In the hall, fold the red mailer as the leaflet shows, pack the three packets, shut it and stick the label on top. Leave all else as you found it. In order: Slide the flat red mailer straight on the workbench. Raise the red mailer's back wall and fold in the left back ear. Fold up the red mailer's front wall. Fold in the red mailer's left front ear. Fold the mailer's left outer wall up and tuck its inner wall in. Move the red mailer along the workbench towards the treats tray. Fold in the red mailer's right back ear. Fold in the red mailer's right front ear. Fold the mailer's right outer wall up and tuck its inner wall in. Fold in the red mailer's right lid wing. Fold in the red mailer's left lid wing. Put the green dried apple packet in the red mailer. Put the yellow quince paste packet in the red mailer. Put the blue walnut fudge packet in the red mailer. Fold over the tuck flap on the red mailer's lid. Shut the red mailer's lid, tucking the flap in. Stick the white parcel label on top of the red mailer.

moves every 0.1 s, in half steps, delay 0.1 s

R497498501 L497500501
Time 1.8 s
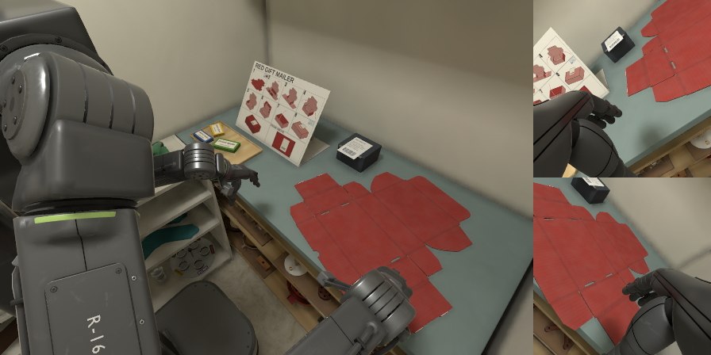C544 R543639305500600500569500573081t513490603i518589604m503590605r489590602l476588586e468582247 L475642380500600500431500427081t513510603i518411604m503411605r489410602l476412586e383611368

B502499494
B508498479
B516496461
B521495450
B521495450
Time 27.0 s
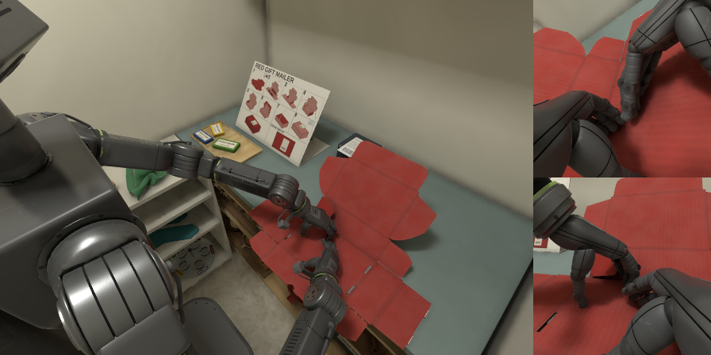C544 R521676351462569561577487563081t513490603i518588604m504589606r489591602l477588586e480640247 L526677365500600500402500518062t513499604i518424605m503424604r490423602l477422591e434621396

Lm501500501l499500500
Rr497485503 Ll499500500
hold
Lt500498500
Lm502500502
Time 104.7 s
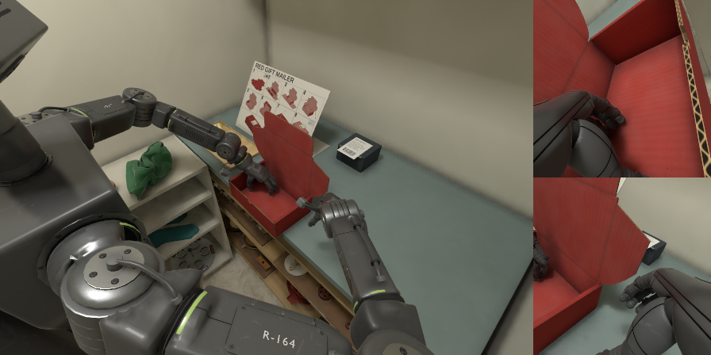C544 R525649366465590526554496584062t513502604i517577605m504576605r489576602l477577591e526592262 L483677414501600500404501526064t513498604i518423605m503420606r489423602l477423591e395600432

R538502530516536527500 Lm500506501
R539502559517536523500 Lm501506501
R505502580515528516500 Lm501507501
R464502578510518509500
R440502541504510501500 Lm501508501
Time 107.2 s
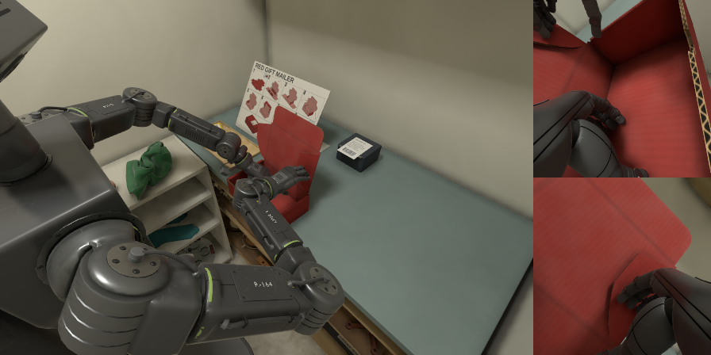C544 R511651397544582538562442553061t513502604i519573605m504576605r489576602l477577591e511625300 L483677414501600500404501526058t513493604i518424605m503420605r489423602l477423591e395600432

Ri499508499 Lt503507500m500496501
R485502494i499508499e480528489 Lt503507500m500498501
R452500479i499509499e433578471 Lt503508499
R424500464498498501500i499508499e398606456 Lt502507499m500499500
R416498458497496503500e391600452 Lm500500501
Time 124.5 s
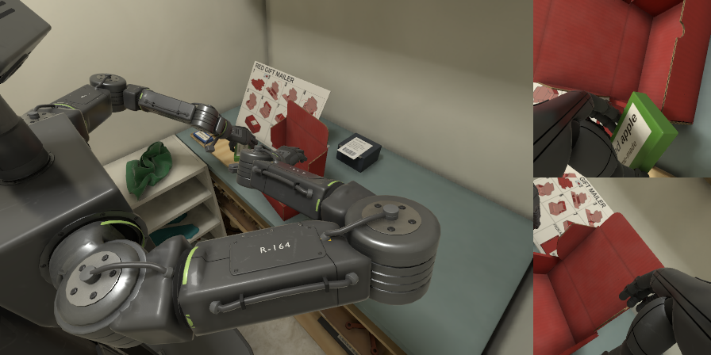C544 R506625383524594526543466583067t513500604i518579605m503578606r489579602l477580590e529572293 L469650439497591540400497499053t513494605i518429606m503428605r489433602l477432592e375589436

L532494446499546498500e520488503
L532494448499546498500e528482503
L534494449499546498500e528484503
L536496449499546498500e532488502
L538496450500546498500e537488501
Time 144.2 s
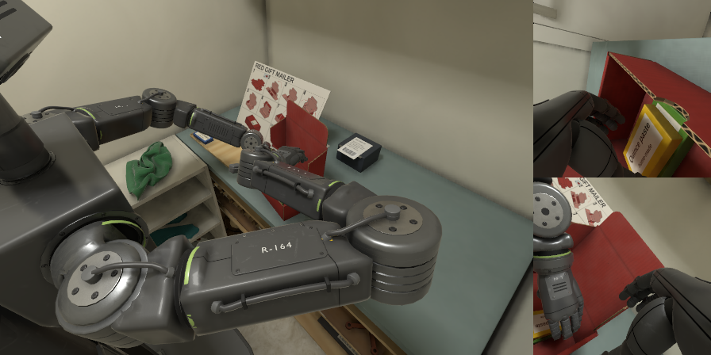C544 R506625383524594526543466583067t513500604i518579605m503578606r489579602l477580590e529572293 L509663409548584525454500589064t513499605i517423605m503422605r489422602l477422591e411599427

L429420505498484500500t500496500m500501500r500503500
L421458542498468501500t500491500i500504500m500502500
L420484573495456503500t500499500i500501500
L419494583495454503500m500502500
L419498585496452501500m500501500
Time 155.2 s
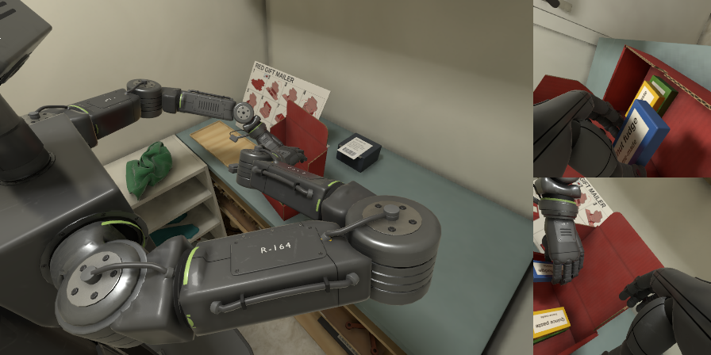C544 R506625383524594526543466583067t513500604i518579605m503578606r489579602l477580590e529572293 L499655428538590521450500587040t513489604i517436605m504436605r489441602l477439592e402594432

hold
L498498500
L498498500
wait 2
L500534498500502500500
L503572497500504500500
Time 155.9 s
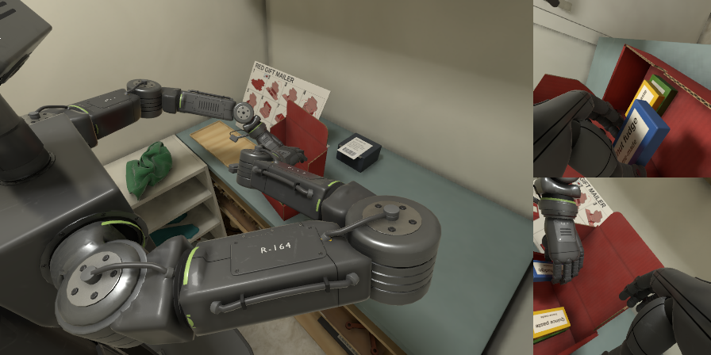C544 R506625383524594526543466583067t513500604i518579605m503578606r489579602l477580590e529572293 L499655428538590522450500586040t513489604i517436605m504436605r489441602l477439592e402594432

L503600495500506500500
L505600495500506500500
L501576496t501487498m499502499
L499546498
L497524497502502499500
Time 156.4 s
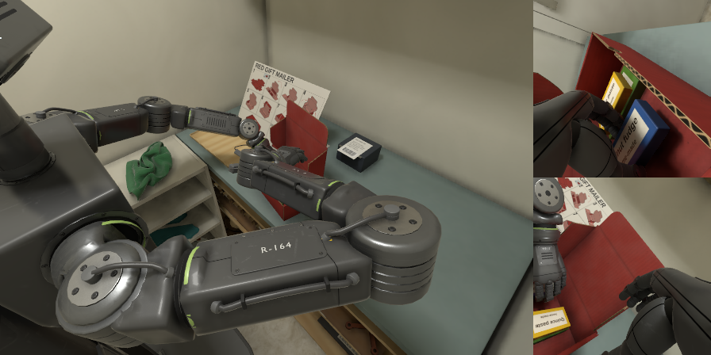C544 R506625383524594526543466583067t513500604i518579605m503578606r489579602l477580590e529572293 L500674428538590520453501588040t513489604i517436605m503436605r489441602l477439592e407607427

L499514498t500492499i500505499m500501500r501502500
L499510498t500497500i500502500r500501500
L498504500t500501500i500499500m500499500r500499500l500499500
Lt500501500i500498500r500498500l500498500
Lt500501500i500498500m500498500r500497500l500497500
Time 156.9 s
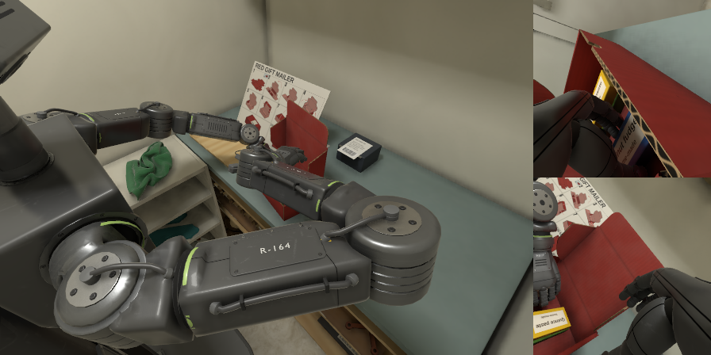C544 R506625383524594526543466583067t513500604i518579605m503578606r489579602l477580590e529572293 L500676427539590520454500589042t513490604i517436605m503436605r489441602l477439592e407608426

Lt500502500i501497500m500497500r500497500l500497500
Lt500505500i501493500m500494500r500492500l500493500
Lt500506500i501489500m500492500r500487500l500489500
Lt500504500i502488500r500489500
Lt500501500i502488500
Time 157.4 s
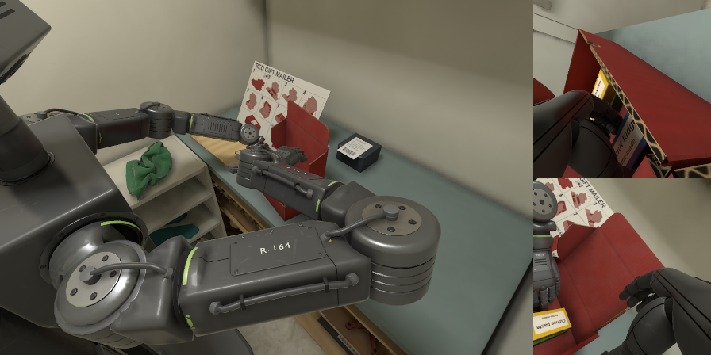C544 R506625383524594526543466583067t513500604i518579605m503578606r489579602l477580590e529572293 L500676428539590520454500589054t513496604i517431605m503428605r489429602l477428592e407608426

Li502491500l500497499
Li502493500
hold
Li502496500
Li502497500
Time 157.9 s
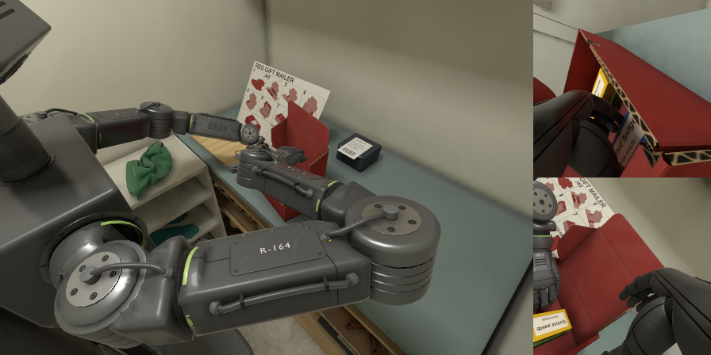C544 R506625383524594526543466583067t513500604i518579605m503578606r489579602l477580590e529572293 L500676428539590520454501589059t513496604i517423605m503426605r489426602l477425592e407608426

Li502498500
Li502499500
Li502501500
R505502497t500504500i500497500m500498500r500498500l500498501 L499496498i502502500e506490501
R532512487511504497500t500509500i500491500m500492500r500492500l500492502 L497466497i502503500
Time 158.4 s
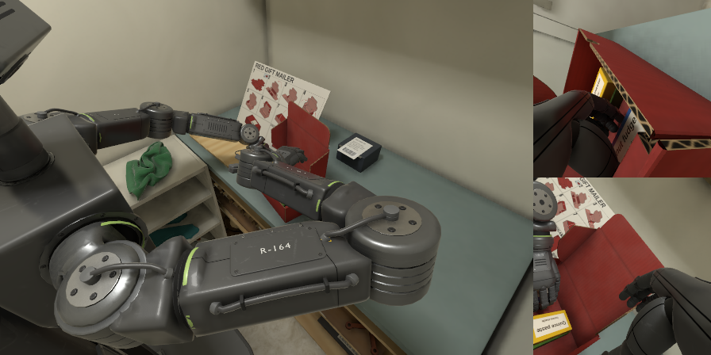C544 R506625383524594526543466583067t513500604i518579605m503578606r489579602l477580590e529572293 L500676428539590520454501589060t513496604i518421605m503426605r489426602l477425592e407608426

R566524477521508491500t500513500i500488500m500488500r500489500l500489502 L493430496i501504501
R589532467530512489500t500512500i500488500m500488500r500489500l500489501e505548423 L488402491i499503500
R598536463530512487500t500511500i500488500m500488500r500488500l500489500e499552423 L479396484
R600538463532512487500t500501500i500499500m500499500r500493500l500495500e496548427 L464402479
R600540463533512486500t500506499i500497499m500498499r500494500l500495500 L456410477498498500500t500497500i499503500m500503500r500503500l500502500
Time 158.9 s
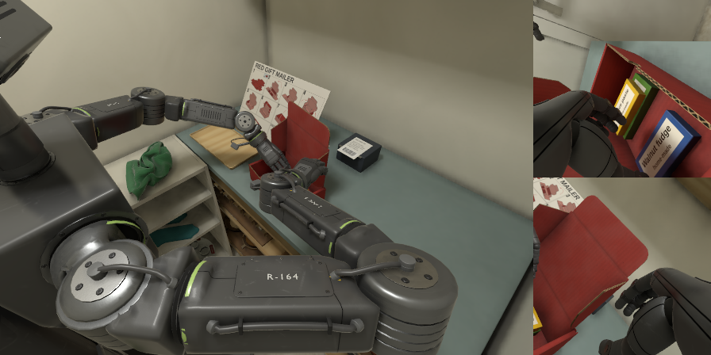C544 R524631378533585541546448572034t513516604i518562605m503562606r489563603l477563592e530581278 L497659426539590521454500589057t513496604i518426605m503426605r489426602l477425592e401596432

R600538465533514486500t500502500i500497500m500496500l500499500 L468422480493486496500t500495500i499506500m500505500r500505500l500504500
R595534466530514487500t500503500m500495500l500498500 L489430487485474492500t500495500r500505500l500504500e464462513
R566524475521510491500i500501500m500500499 L504438493482466489500t500499500i500501500m500501500r500504500l499501499e477468509
Rt500507499i500498499m500499499 L511440497481464487500t500495500i500502500m500501500l499499499e480466507
Rt499500500i500499500m500499500 L511444499481462485500t500498500m500502500l499495498
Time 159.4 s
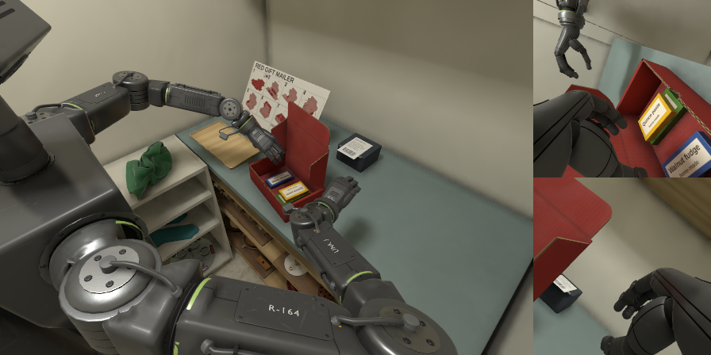C544 R542638372543573553546432557029t513519604i518560605m503561605r489560602l477561592e528589269 L494644423540589520439510578048t513491605i517431605m503430605r489431602l478432594e392587436

Rt500504499i500496500m500497500 L511446499481462485500t500497500m500501500l499498498
R498498500t500504499i500496500m500497500 L509448498483462485500t500493500i500505500m500503500
Rt500499500i500501500m500501500 L509448498483462485500t499500500i501500500m500501500l500503499
Rt500498501i500502500m500501500 L509450496482464483500t500501500i500499500l500499499
L510450494480464482500
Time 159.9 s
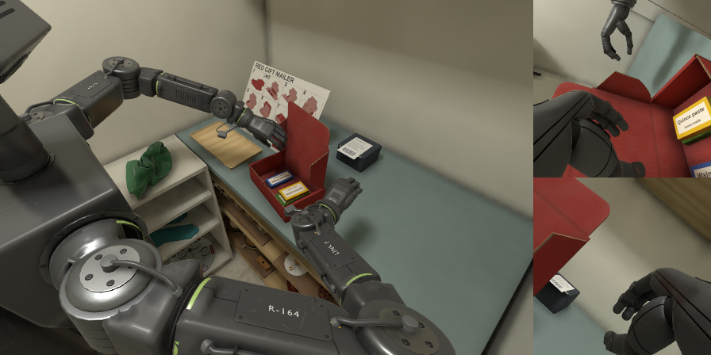C544 R542638372543573553546432557024t513522604i518558605m503558605r489560602l477561592e528590269 L497633423544587521423525558040t513486605i518434605m503433605r489432602l477432592e390579436

L510452492480464482500
L509454496479464484500t500501500
L510452501480462482500
L510452501480462482500
L510452501480462481500
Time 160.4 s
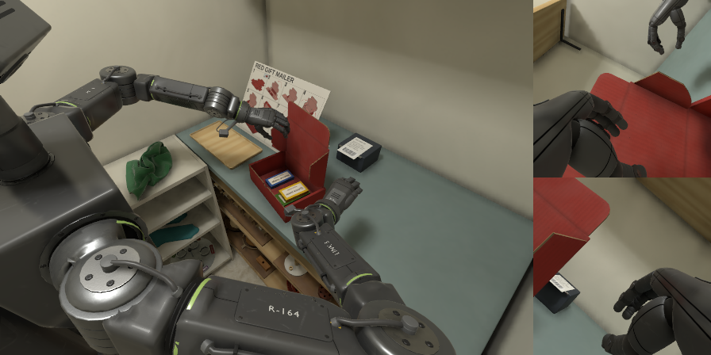C544 R542638372543573553546432557027t513520604i518559605m503559605r489560602l477561592e528590269 L499623422549585520415542531044t513489605i517432605m503433605r489432602l477430591e386585436

L511452499480462482500
L513452499480464482500
L513450499480464482500
L515450500480464481500
L515450498480464481500e534524490
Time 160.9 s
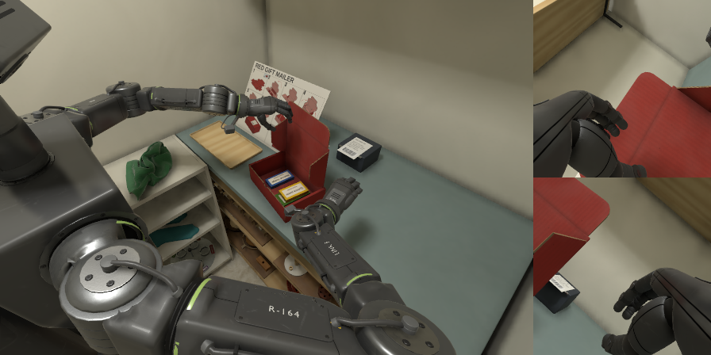C544 R542638372543573553546432557027t513520604i518559605m503559605r489560602l477561592e528590269 L503613423554581522417555500044t513489605i517432605m503432605r489432602l477430591e387595435

L517448498480464481500
L517446498480464482500
R498498500 L517444498478466482500
L517446498480468482500
L511462499486478488500
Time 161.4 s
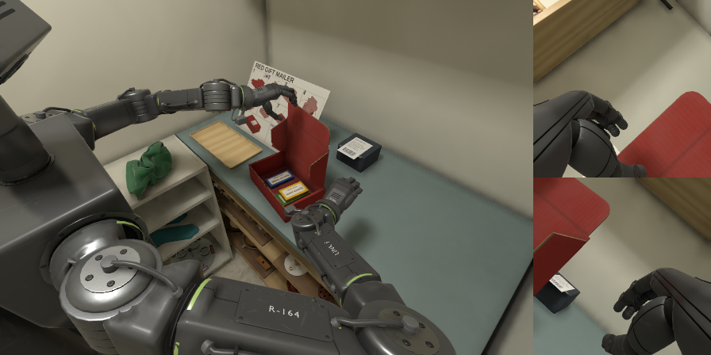C544 R542638372543573553546432557027t513520604i518559605m503559605r489560602l477561592e528590269 L507601423559578524429563469044t513489605i517432605m503432605r489432602l477430591e394600433

L505480497493488494500
hold
hold
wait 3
R498498501
R497498503
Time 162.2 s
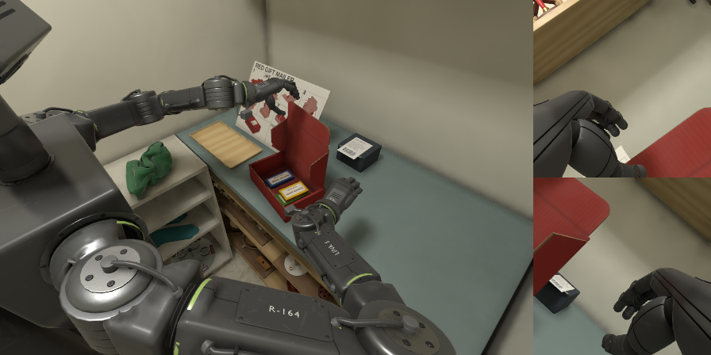C544 R542638372543573553546432557027t513520604i518559605m503559605r489560602l477561592e528590269 L508598422560576525434564461044t513489605i517432605m503432605r489432602l477430591e399601431

hold
hold
hold
L523500508
L545502518
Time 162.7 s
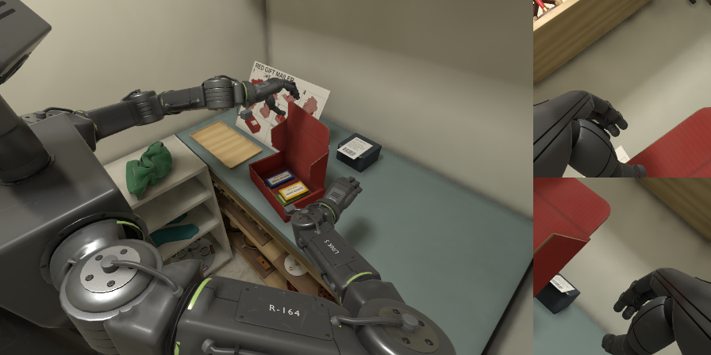C544 R542638373543573553546432557027t513520604i518559605m503559605r489560602l477561592e528590269 L508598422560576525434564461044t513489605i517432605m503432605r489432602l477430591e399601431

L560512525
L557524529
L542542523e526514486
L525554515t500497500i500503500m500503500r500503500l500504500e514522487
L509552506503500495500t500492500i500508500m500508500r500508500l500509500e501530488
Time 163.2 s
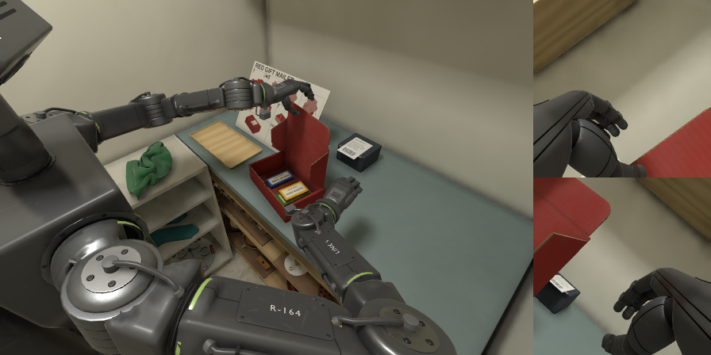C544 R542638373543573553546432557027t513520604i518559605m503559605r489560602l477561592e528590269 L520603427559577524434564461044t513489605i517432605m503433605r489432602l477430591e406602429

L500540502505500489500t500488500i500512500m500512500r500512500l500512500e493536488
L496530499507500487500t500495500i500502500m500501500r500506500l500505500e490536489
L495526497508500485500t499500500i500501500m500501500r500501500e491536487
L495526495508500485500t500497500i500503500m500503500r500502500l500502500
L495524497510500484500t500496499i500504500m500503500r500503500
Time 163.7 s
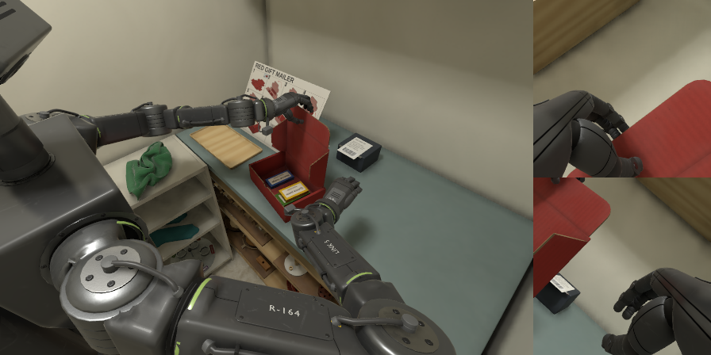C544 R542638373543573553546432557027t513520604i518559605m503559605r489560602l477561592e528590269 L520611428565571528439570464029t512481605i517440605m503440605r489441602l477440592e405609426

L497520497514500477500t500498500i500502500r500502500l499502500
L498514500518498469500t500498500i500501500m500501500r500501500l500501500
L498510500520500462500t500495499i500503499m500502499r500503500
L498510500522500460500t501490497i500505498m500503499r500505500l500501500e494572451
L498516500522500462500t501488497i500506499l500501500e497568448
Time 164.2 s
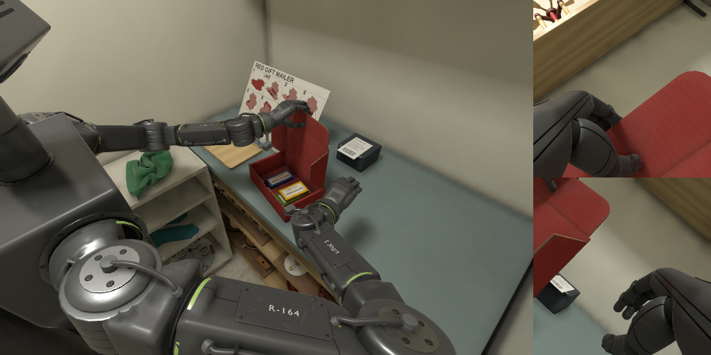C544 R542638373543573553546432557027t513520604i518559605m503559605r489560602l477561592e528590269 L520614428579550536457587475020t513477604i517445605m503444605r489446602l477440592e402623419

L500520500521498466500t501489497i500504499
L501524502519498468500r500502499
L501528502516498471500t501491498i500506499
L502532500512500478500i500507499
L498534500508500485500t500495499r500501500
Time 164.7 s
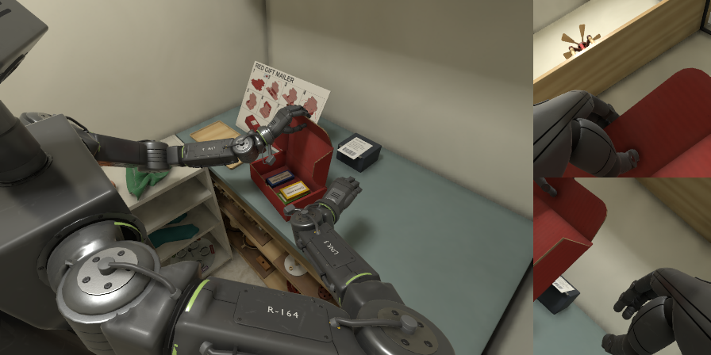C544 R542638373543573553546432557027t513520604i518559605m503559605r489560602l477561592e528590269 L521617428587526542477597487013t513470603i518443605m503445604r489448602l477438592e402633409

L496534499504500491500t500497499i500508498m500502500
L495530497t500497499i500506499l500501500
L490526491498500500500t500501500i500502500m501500500r500498500l500501500
L487524486495500505500t500507502i500497501m500497501r500496500
L484524483494500509500t499514503i500493501m500493501r500495500l500499500
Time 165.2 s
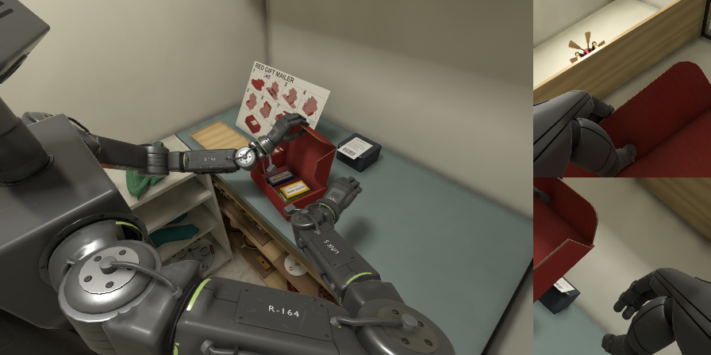C544 R542638373543573553546432557027t513520604i518559605m503559605r489560602l477561592e528590269 L519623427588523542480597488011t513469602i518445605m504445605r489446602l477439592e401635408

L482524481493500511500t499510502i500497500m500497500r500496500l500501500
L482522481490500514500t499511501i500494500m500493500r501493500l501497500
L482522483490500516500t500504500i500499500m500498500r501497499l501500500
L483522485489500518500t500507500i500495499m500494499r501494499l501495500
L483524487489502518500t500503500i500499499m500499499r501498499l501498500e481508495
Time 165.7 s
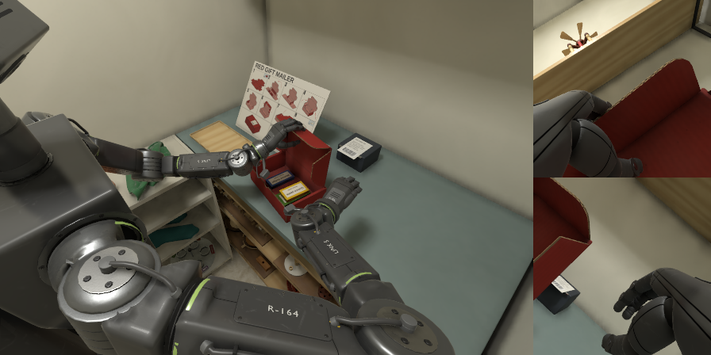C544 R542638373543573553546432557027t513520604i518559605m503559605r489560602l477561592e528590269 L516626423585533541471594483034t512482604i518435606m503435606r490435602l477436591e397637406

L483524487487502517500t500506500i499496499m500496499r501495499l501494500
L483524487487502519500t500505500
L485526488487500519500i500501500m500501500l500497500
L486528490489500520500i500505500m501505500r500503500
L487530493489500518500i500507501m501508500r500505501l499501500
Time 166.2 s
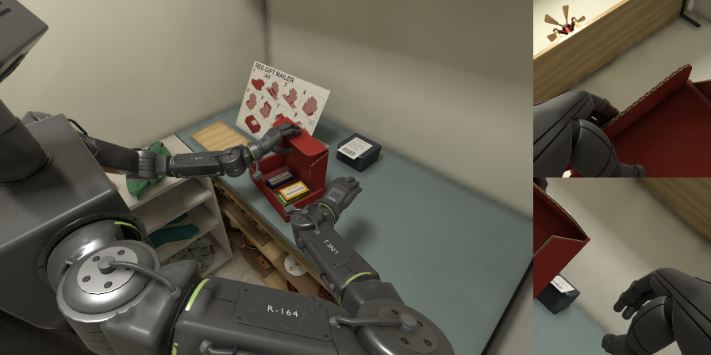C544 R542638373543573553546432557027t513520604i518559605m503559605r489560602l477561592e528590269 L512631421580546537460588476051t512489604i517426605m503425605r490426601l477429591e393638407

L489532493489500518500i500509501m501510500r500506501
L495536495489500518500i500509500m501513499r500507501l500501500
L500534500490500514500i500508500m500515499r500507500
L501524502i500505500m500514499r500503500
L500512502497500505500i500499500m500511499r499500500
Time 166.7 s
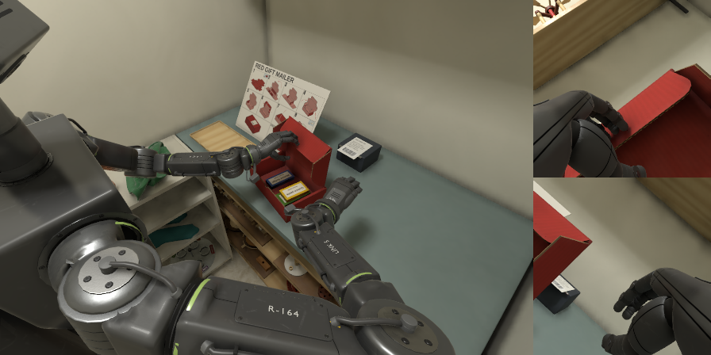C544 R542638373543573553546432557027t513520604i518559605m503559605r489560602l477561592e528590269 L510637420575557534451582471043t512489604i517435605m504431605r490433602l477430591e391636409

Li500497500r499498500
hold
Lm499501500r500499500
L492500500t500501500i500498500m499498501r500498500l500499500
L457498497498502501500t500502500i500497500m499496501l500498500
L421492494495504503500m499495501r500498500
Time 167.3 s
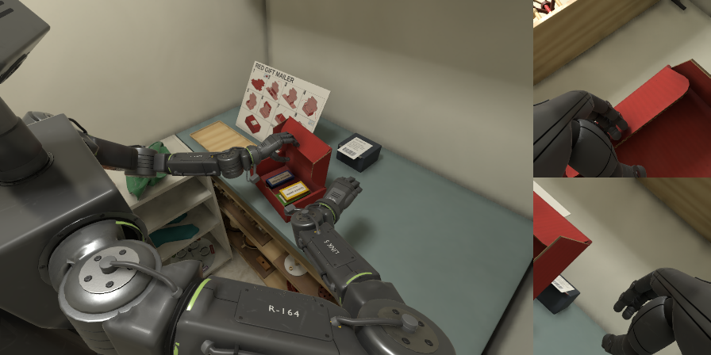C544 R542638373543573553546432557027t513520604i518559605m503559605r489560602l477561592e528590269 L510638419574558534449581470041t512489604i517433605m503438604r489432602l477430591e391636409

L415472493483510508500m500495501
L432450491474514514500m500496501
L453432490466520518500e464410577
L463428491464522522500m500498500
L474432497462522521500
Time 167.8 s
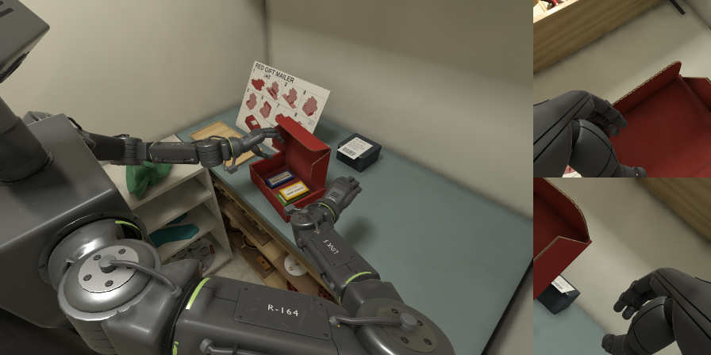C544 R542638373543573553546432557027t513520604i518559605m503559605r489560602l477561592e528590269 L496631418572567520442573464048t512491604i517430605m503431606r489430602l477428591e378628418

L484440504460520521500
L501448513458516520500
L512454519458514520500
L519458523458514520500
L520458528458514518500
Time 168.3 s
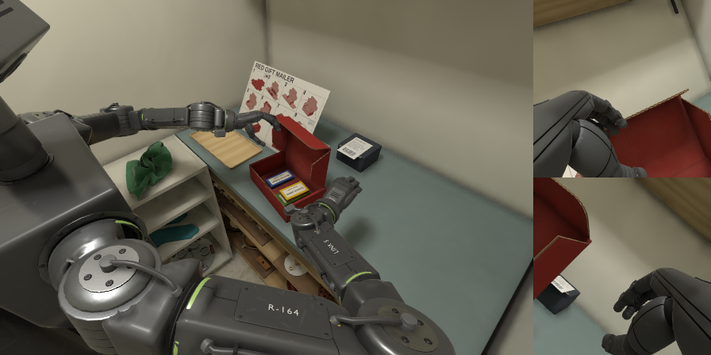C544 R542638373543573553546432557027t513520604i518559605m503559605r489560602l477561592e528590269 L494619419560579486425548454048t512491604i517430605m503430606r489430602l477428591e378605432

L522458528458514518500
L525464531458512518500
L538478537458508520500
L550494546457506522500
L561504553457504522500
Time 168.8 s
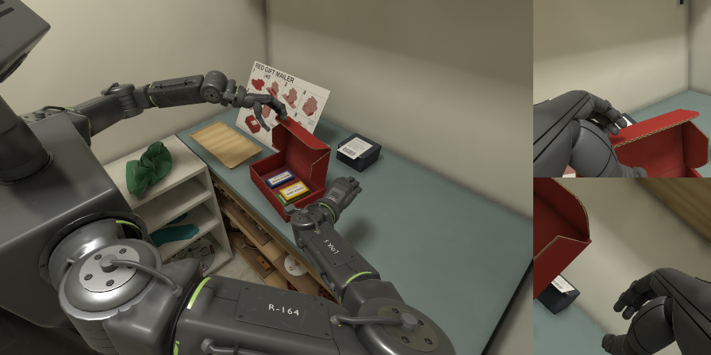C544 R542638373543573553546432557027t513520604i518559605m503559605r489560602l477561592e528590269 L499612424547578459417524450048t512491604i517430605m503430606r489430602l477428591e385596435

L560508550460504521500
L541506533472502513500
hold
hold
hold
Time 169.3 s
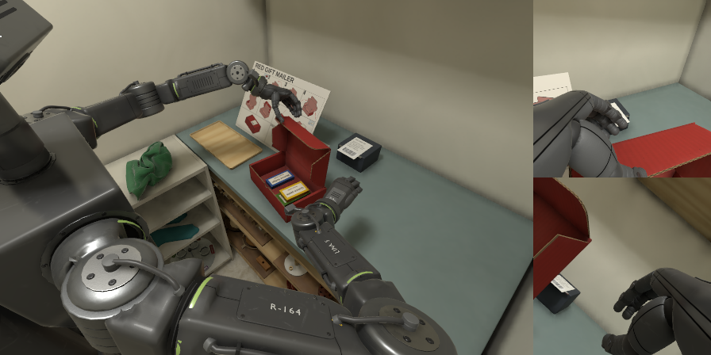C544 R542638373543573553546432557027t513520604i518559605m503559605r489560602l477561592e528590269 L510613433536571439414500450048t512491604i517430605m503430606r489430602l477428591e400595433

hold
hold
hold
L499500498
hold
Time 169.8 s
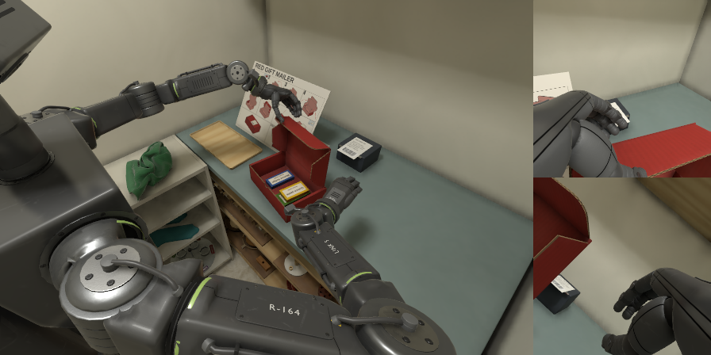C544 R542638373543573553546432557027t513520604i518559605m503559605r489560602l477561592e528590269 L510613433536571439414500449048t512491604i517430605m503430606r489430602l477428591e400595432

hold
L513510505
L526522513
L526536513497500503500
L516546508497498505500
L505552503496498507500
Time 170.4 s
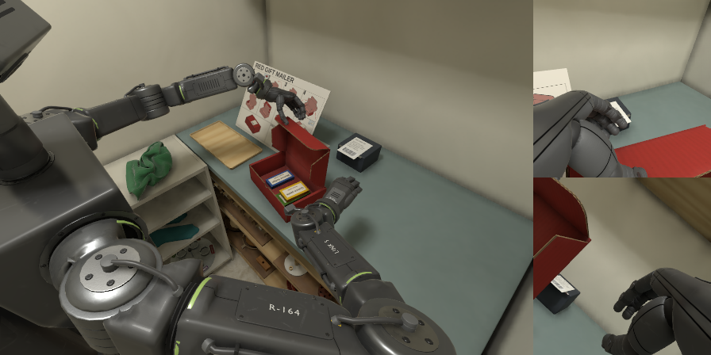C544 R542638373543573553546432557027t513520604i518559605m503559605r489560602l477561592e528590269 L513618434535570438414499450048t513491604i517430605m503430606r489430602l477428591e405596431

L496552499
L480542489502498499500
L464528479507498489500e450518512
L452518471510500484500t498499500
L448514468511500482500
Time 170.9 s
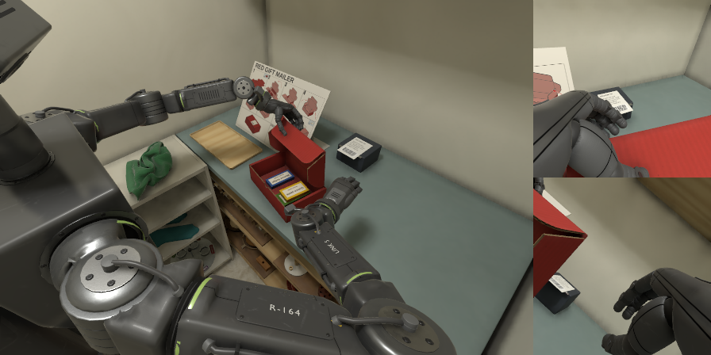C544 R542638373543573553546432557027t513520604i518559605m503559605r489560602l477561592e528590269 L511627433536571440414500448049t514492604i517430605m503430606r489430602l477428591e403600430

L446516468512500478500t497499500
L448518468515500475500
L448524468516500469500
L448526468519502468500
L450530469520502464500
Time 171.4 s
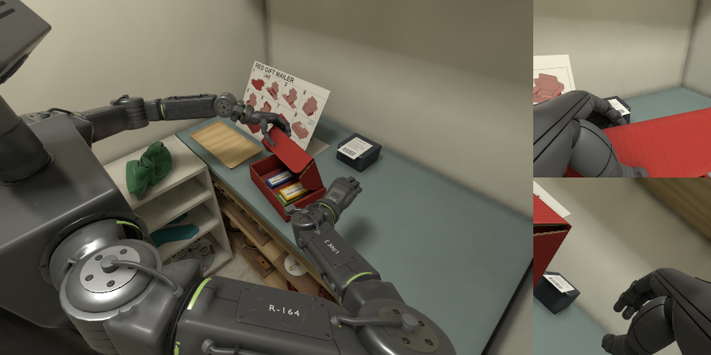C544 R542638373543573553546432557027t513520604i518559605m503559605r489560602l477561592e528590269 L501631427549569447416521449049t513491604i517430605m503430606r489430602l477428591e386605432

L452534471522500462500l500501501
L459534473522500462500
L469532476519500466500t498499500e463540476
L479528478519502468500l500501500e471590445
L480532482519500466500l500499500
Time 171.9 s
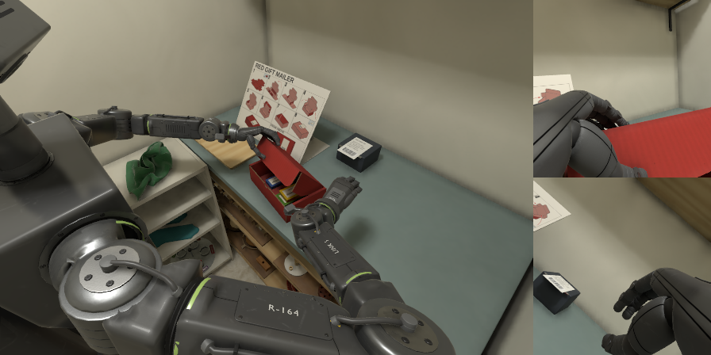C544 R542638373543573553546432557027t513520604i518559605m503559605r489560602l477561592e528590269 L493638422566562457425549456049t512492604i517430605m503430606r489430602l477428592e373612429

L477536484522500460500l500499500
L474542489523498456500
L473544493523496456500l500502500
L475548494523496456500
L477548492522496460500t498500500i500498500m500498500r500498500l500499499
